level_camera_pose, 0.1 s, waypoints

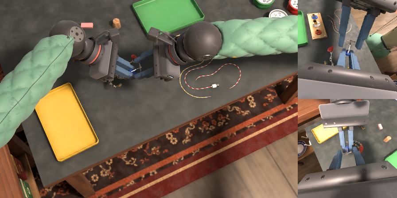R -24 823 457, -70 71 6, -3 -11 99, 35. L -47 852 459, 70 71 -6, -8 0 -100, 12. Camera 964, 0 91 41, 100 0 0
R494706364430571506497489599035 L488713365570571494492500400012

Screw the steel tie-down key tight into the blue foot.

R494706364430571505451446568035 L488713365570571494491500400000
